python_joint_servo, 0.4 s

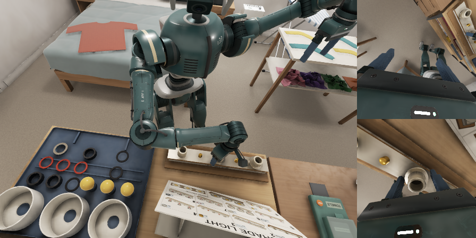R joints 73 24 -81 96 -106 93 58, 451 -67 59, 1 -1 -100, 20 -98 1, 69. L joints 149 63 -112 102 -57 115 -139, 351 332 401, 0 0 -100, 0 -100 0, 110. Torso joints 435. Base. Camera 609 -397 736, -50 31 -81, 45 89 7
right.servo_j([1.270, 0.426, -1.419, 1.672, -1.851, 1.632, 1.012])
right.gripper.move(0.069)
left.servo_j([2.595, 1.093, -1.948, 1.775, -1.000, 2.008, -2.418])
left.gripper.move(0.110)
torso.move(0.435)
base.move(0.000, 0.000, 0.000)

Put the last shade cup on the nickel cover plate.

right.servo_j([1.284, 0.426, -1.410, 1.679, -1.837, 1.648, 1.017])
right.gripper.move(0.068)
